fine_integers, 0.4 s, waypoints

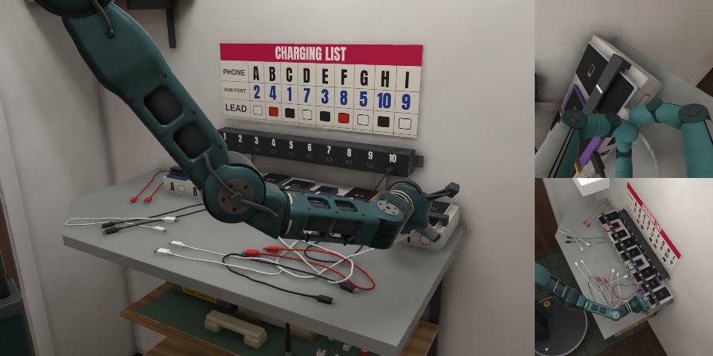R 674 -87 56, 73 26 -63, -58 -23 -78, 8, tips 0 8 127, 13 8 138, -13 7 138. Base. Camera -127 -645 491, 57 76 -33, 79 -61 -3
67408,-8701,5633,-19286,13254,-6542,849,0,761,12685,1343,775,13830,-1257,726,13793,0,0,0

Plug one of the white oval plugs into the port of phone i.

68024,-8601,5805,-19201,13158,-6693,0,0,723,12723,-967,-581,11786,1039,-572,11763,2,0,2
